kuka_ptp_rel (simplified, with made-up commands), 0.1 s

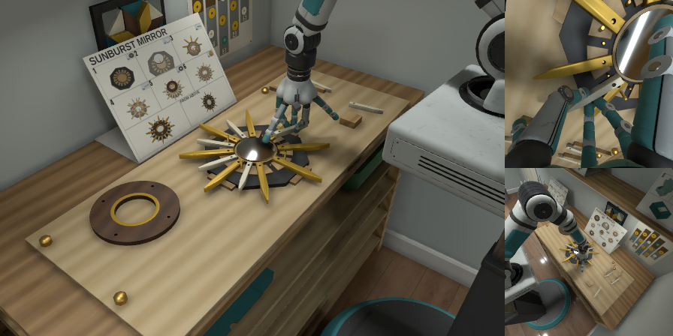R joints 2 44 114 0 22 14, 530 -12 74, 2 0 -100, 96 -28 2, 14, tips 0 -13 147, 113 -37 129, 9 14 148, -9 13 149, -113 -37 129. Torso joints 788. Base. Camera -102 817 743, 54 -57 -62, -72 -69 1

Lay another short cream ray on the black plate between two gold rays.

PTP_REL {A1 0.03, A2 0.86, A3 -0.27, A4 0.02, A5 -0.70, A6 -0.05}
GRIP(0.0)
